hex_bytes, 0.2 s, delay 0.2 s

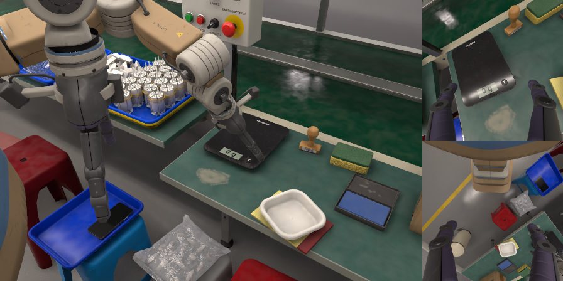R -145 321 361, 0 100 0, -16 0 99, 126, tips 0 -74 146, 0 74 147. L 68 541 724, 33 83 45, 54 22 -81, 126, tips 0 74 146, 0 -74 147. Camera 1387, -1 61 79, 100 2 0

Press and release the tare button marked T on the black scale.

7FE8087FF8008008000008008008008008008007C578B89E82F7EA811000800800800800800800
